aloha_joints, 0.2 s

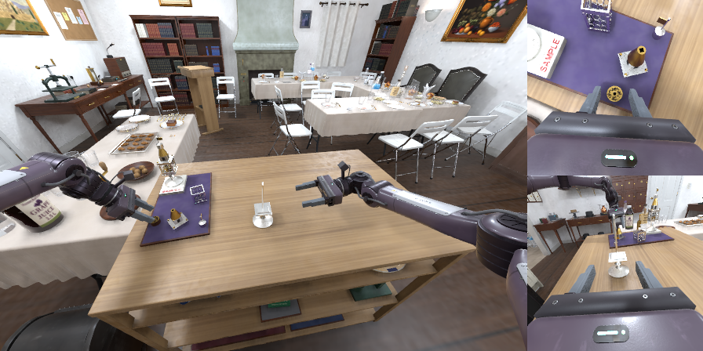R joints 83 41 -112 60 16 77 -98, 601 -119 122, -15 97 -18, 99 15 -1, 74. L joints 112 69 -124 76 -59 34 -137, 551 426 63, 25 -43 -87, -87 -50 0, 51. Torso joints 681. Base. Camera 143 4 556, 80 2 -61, 3 -100 0
[1.947, 1.211, -2.156, 1.318, -1.026, 0.595, -2.398, 0.46, 1.450, 0.717, -1.954, 1.047, 0.279, 1.342, -1.703, 0.67, 0.681, 0.000, 0.000, 0.000]

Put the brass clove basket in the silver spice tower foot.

[1.883, 1.209, -2.153, 1.314, -0.957, 0.587, -2.388, 0.46, 1.450, 0.718, -1.954, 1.048, 0.279, 1.342, -1.704, 0.67, 0.681, 0.000, 0.000, 0.000]
